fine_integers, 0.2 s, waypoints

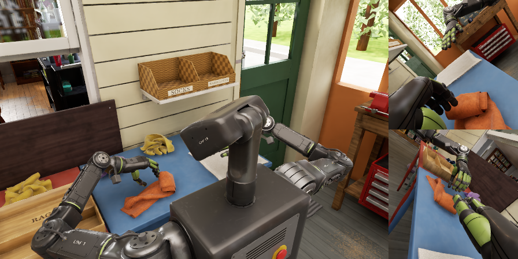R 402 -295 891, 11 30 -95, 38 87 32, 30, tips 55 104 74, 27 143 96, 4 153 102, -18 145 98, -40 123 86. L 508 21 870, 1 -41 -91, 3 91 -41, 44, tips 15 -17 124, 21 -76 125, 4 -76 125, -12 -77 122, -27 -79 110. Base. Camera -309 326 1536, 75 -48 -46, -54 -84 -2
40158,-29465,89119,6276,29868,4948,2984,5545,10358,7400,2662,14334,9644,448,15349,10182,-1789,14477,9768,-4000,12277,8556,50795,2065,87031,465,30592,-6496,4380,1513,-1744,12421,2111,-7615,12511,414,-7633,12499,-1233,-7675,12198,-2719,-7894,10954,0,0,0

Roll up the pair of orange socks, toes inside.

40159,-29477,89107,6276,29868,4952,3005,5547,10354,7402,2669,14337,9639,448,15399,10201,-1798,14488,9754,-3996,12279,8552,50880,1947,87948,902,30944,-4503,4374,1547,-1751,12423,2106,-7565,12509,418,-7642,12495,-1230,-7698,12198,-2711,-7916,10951,-2,-14,-1
